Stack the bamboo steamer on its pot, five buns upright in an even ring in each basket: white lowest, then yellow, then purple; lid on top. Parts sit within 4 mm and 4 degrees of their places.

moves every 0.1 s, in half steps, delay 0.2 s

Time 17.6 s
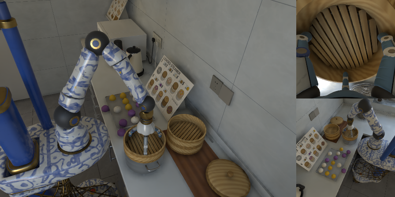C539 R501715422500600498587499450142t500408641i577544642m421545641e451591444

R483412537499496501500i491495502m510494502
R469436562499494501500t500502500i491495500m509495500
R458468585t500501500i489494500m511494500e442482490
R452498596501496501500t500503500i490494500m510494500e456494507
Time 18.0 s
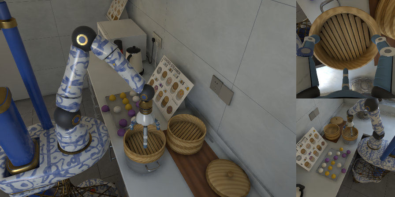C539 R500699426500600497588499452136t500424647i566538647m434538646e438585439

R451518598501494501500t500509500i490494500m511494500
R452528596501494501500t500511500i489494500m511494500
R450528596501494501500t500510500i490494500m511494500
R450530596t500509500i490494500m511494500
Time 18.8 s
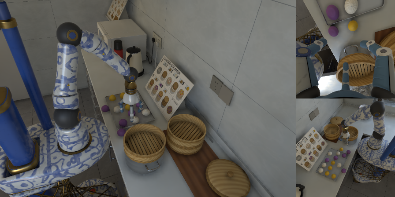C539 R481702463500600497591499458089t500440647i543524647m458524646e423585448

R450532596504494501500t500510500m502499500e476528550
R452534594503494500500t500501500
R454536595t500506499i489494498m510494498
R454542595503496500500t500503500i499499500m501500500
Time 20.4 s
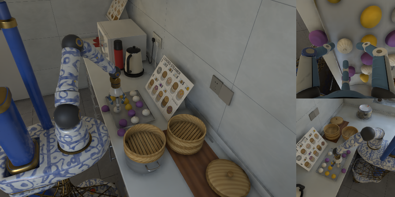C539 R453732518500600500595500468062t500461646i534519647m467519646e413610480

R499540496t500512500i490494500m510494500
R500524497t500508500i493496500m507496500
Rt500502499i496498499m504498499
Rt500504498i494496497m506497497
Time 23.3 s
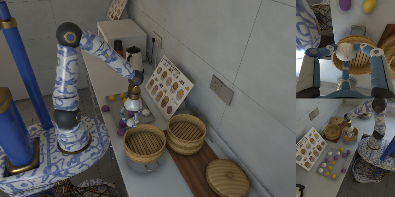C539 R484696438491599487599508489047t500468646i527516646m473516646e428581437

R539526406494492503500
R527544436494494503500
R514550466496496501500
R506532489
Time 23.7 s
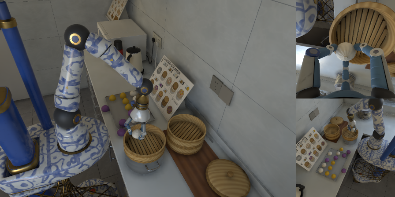C539 R491695420489598484599510493047t500468646i528516647m473516646e437583437

R501512496499498499500
hold
hold
hold
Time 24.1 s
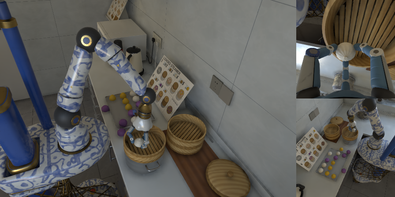C539 R494703413488598481599511495047t500468646i528516647m473516646e444587441

hold
R497516497
R497534494
R499544493e530522521
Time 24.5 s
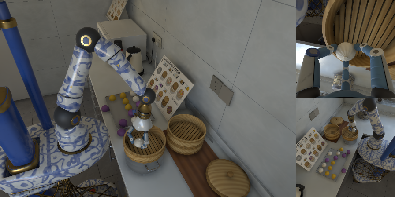C539 R494703413488598481599511495047t500468646i528516647m473516646e444587441

R497540492e530520518
R494532494e521514510
R496524496500500500500t500503499i495498498m503497499e517510503
R497514497t500501500i498499500m501499500
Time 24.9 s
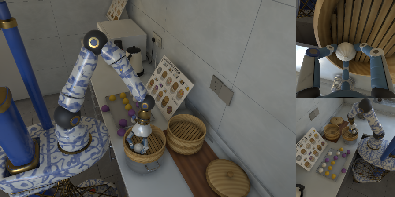C539 R494711411488597481599511495047t500468646i528516647m473516646e449591444

Rt500499500i501500500m500501500
R500500500t500499500i502501500m499501500
Rt500498500i502501500m498501500
Rt500498500i502501500m498501500
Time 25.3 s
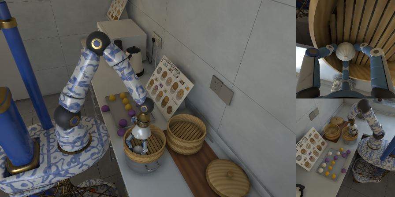C539 R493715411488597481599511495049t500467647i529516647m472516646e452592445

Ri502501500m498501500
Rt500499500i501501500
Rt500499500
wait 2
R503472506m499500500
R509442514t500497500i502502500m497502500
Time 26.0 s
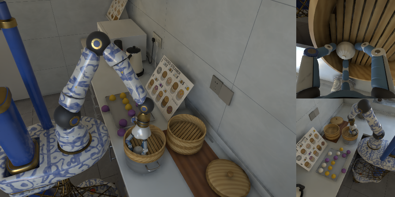C539 R493715411488597481599511495055t500464647i531518647m470518647e452592445

R509428534501496499500i503502500m497502500
R512432557503494500500
R513456581504492501500
R512482596506490500500
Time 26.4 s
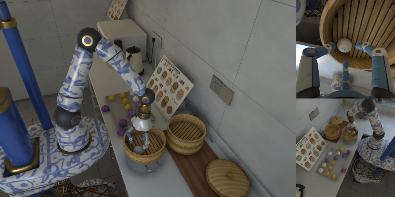C539 R495703416489598482599510497060t500462647i533519647m467519647e444588443

R509498605506490500500
R508502609507490499500
R509504607507488499500e493514535
R508504609507488499500e495518540
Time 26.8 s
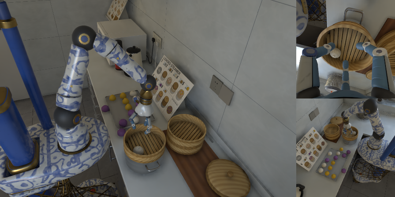C539 R497699436491598484599510504061t500461647i534520647m467519647e439587445

R508504609508490497500e497518537
R509506607508490497500
R509508605507488499500
R509510605507488499500
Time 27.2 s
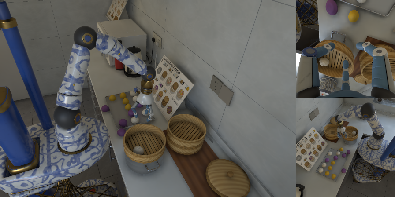C539 R498700457493599487599509512061t500461647i534520647m467519647e438590453

R509516605508490497500
R509522605508490497500
R509532602507490496500
R509542596507488496500e510546547
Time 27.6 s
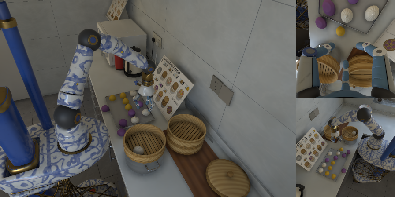C539 R500703482495600492598507521061t500461647i534520647m467519647e439596461

R508554589508488497500e513552547
R507566578508490497500
R506582562507490496500
R504588544507490496500
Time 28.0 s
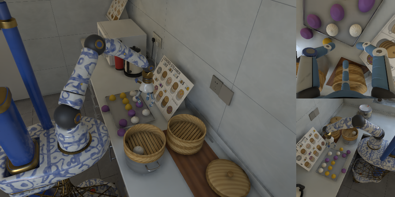C539 R501713502497600495596504529061t500461647i534520647m467519647e441606471

R503578525507490496500
R503560511506492497500
R501534501
hold
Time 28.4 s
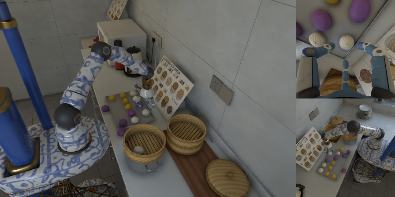C539 R502729510499600499593501536061t500461647i534520647m467519647e446617478

hold
hold
hold
R500522500
R499542501t500503500i497498500m502499500
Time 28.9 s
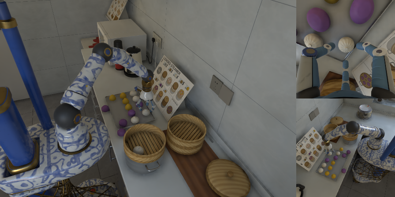C539 R502732510500600500593500537061t500461647i534520647m467519647e447619479

R500548503t500508500i492496500m507496500
R500540500t500512500i489494500m510494500
R500522500501500499500t500508500i493496500m507496500
R500506500t500502499i496498498m503498499
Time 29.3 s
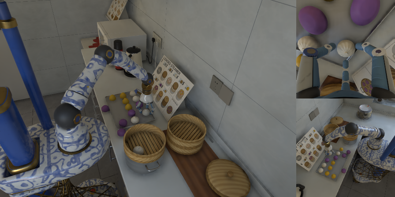C539 R502739511500600499593500537055t500465647i531518647m469518647e449623481

Rt500504498i494496497m506497498
Rm506497497
hold
Rm505497498
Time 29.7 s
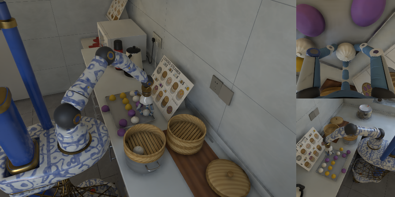C539 R502742511500600500593500537047t500469647i527516647m472516647e450624481

R500496500
R501476499
R501450493
R501428470501500499500
R505420446501500496500e477432463
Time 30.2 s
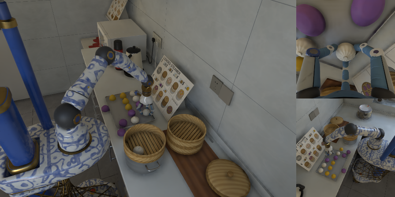C539 R502740511500600500593500537047t500469646i527516646m472516646e449623481

R507424422503500494500e477428455
R507436408503500494500e483430446
R508442401500500494500e488434438
R509446400500500494500e488440438
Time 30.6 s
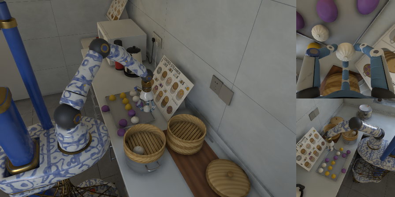C539 R503725501503600502593496537047t500469646i527516646m472516646e445609473

R509446400500500494500
R508444401501500493500
R508444398501500493500
R509444397500500494500
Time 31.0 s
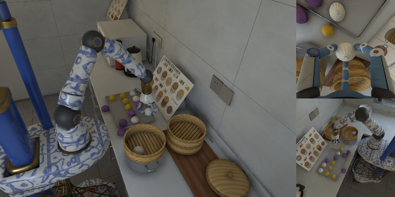C539 R505713480508600504593491537047t500469646i527516646m472516646e442596459

R509448400500500494500
R511452398500500494500
R509458394501500496500
R511468392501500493500
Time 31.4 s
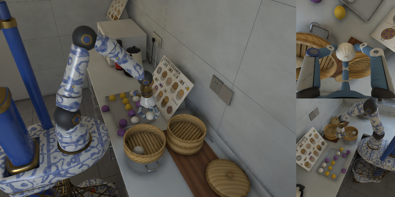C539 R507701459513599506592485537047t500469646i527516646m472516646e438586443

R509490394501500493500
R509514400501500493500
R508536432
R504546467500502497500
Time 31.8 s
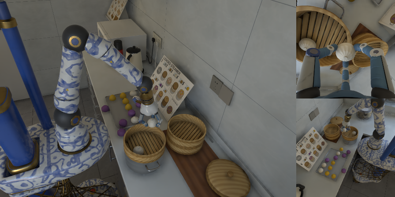C539 R509695439518598508591481537047t500469646i527516646m472516646e436581429

R501534487
hold
hold
hold
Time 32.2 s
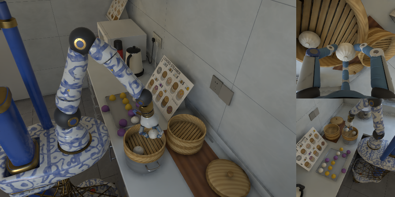C539 R511703427520598509591478536047t500469646i527516646m472516646e442583428

hold
R500500500
R501510501
R507526504
R510538504e534518520
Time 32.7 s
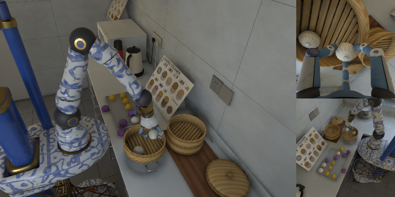C539 R511703427521597508591478536047t500469646i527516646m472516646e442583428

R510544504500498500500
R508540503
R506532503
R503520503t500502499i497498499m502499499
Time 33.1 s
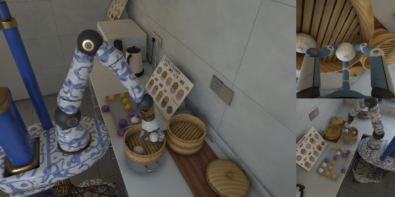C539 R513710427520598508590478536047t500469646i527516646m472516646e448586432

R501508501t500499500i499500500m501500500
Ri501501500m499500500
Rt500499500i502501500m499501500
Rt500498500i502501500m498501500
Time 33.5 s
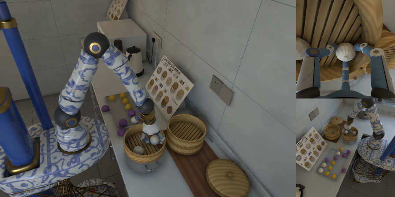C539 R513715428520598508590478537048t500468646i528516646m472516646e453588432

Rt500497500m498501500
hold
Rm500500499
Rm501500500
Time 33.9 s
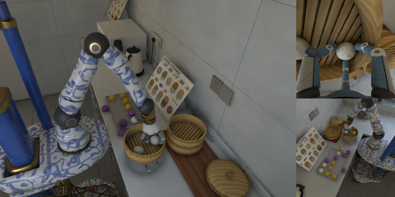C539 R514715428521597508590478537053t500466646i530517647m470517646e453588432

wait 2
R493470499
R486436497t500496500i502501500m498501500
R476410507t500496500i504502500m497502500
R470408524497500503500m497502500
R469432557497500506500m498501500
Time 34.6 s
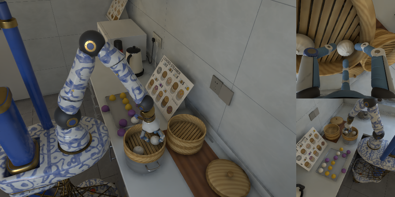C539 R512708428521597509590477537054t500464646i530518647m470517646e447585431

R468464586497502506500
R474498603497502506500m499500500
R478522608497500506500
R478536608499498507500e512520573
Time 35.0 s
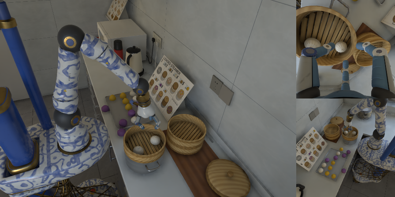C539 R507695436519598508591479537061t500461646i534519647m467519646e432580427

R479538606500500506500
R479538606500500506500
R481538608500500506500
R481538608500500506500
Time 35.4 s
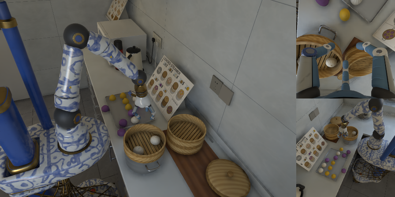C539 R501701461515599505592484537061t500461646i534519647m467519646e433584441

R479538606499500504500
R481538608500498503500
R481538608501498504500e499548569
R482538606500500506500
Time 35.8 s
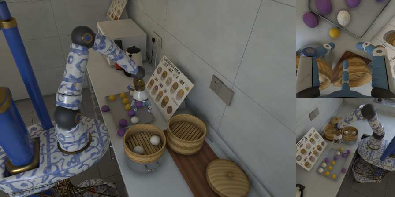C539 R496709483511599503592489536061t500461646i534519647m467519646e434592457

R479538606500500506500
R481538608500500506500
R481538608501500504500
R481540608501500504500
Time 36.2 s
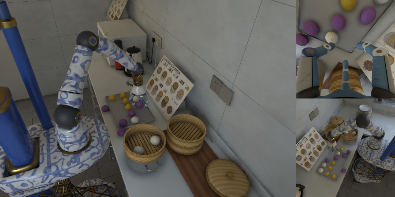C539 R492717506507600502593493537061t500461646i534519647m467519646e434603471

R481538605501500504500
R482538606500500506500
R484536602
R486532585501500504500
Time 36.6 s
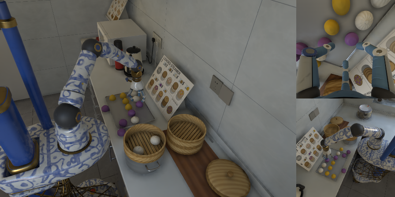C539 R488724526504600501593496537061t500461646i534519647m467519646e435617483

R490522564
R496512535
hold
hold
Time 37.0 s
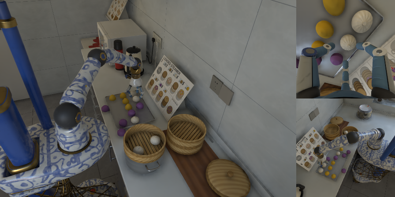C539 R484732546500600499593500536061t500461646i534519647m467519646e437633490

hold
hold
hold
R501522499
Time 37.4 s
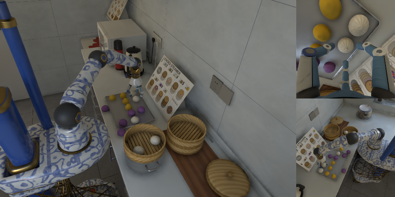C539 R483732548500600500593499537061t500461646i534519647m467519646e438634490

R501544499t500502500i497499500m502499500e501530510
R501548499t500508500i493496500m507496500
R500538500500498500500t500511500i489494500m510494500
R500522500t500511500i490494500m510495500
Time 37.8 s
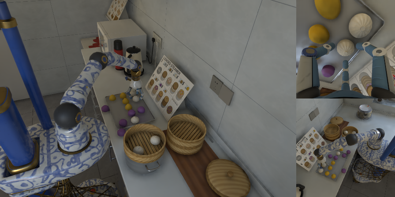C539 R484738548500600500593500537059t500462646i532519647m468519646e438637491

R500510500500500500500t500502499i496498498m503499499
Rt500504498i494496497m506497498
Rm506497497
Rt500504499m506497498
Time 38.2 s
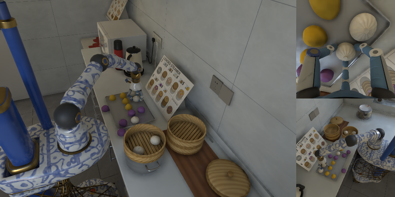C539 R483742548500600500593500537047t500468647i527516647m472516647e438640492

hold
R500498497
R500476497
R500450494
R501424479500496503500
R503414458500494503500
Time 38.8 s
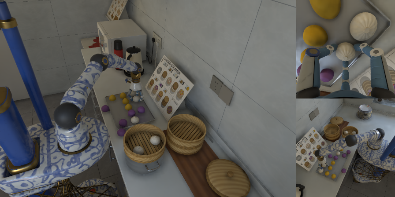C539 R484740548500600500593500537047t500468646i527516646m473516646e438639492

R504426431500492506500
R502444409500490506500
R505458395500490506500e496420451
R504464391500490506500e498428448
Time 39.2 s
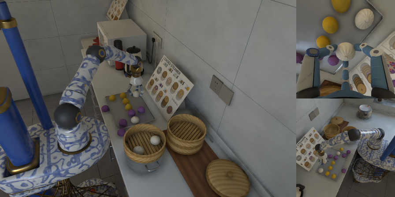C539 R484724539498600501591501541047t500468646i527516646m473516646e437623486

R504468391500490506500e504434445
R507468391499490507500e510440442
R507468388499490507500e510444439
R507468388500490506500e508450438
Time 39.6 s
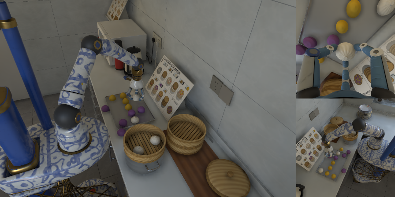C539 R485717517495600503588503547047t500468646i527516646m473516646e436607474

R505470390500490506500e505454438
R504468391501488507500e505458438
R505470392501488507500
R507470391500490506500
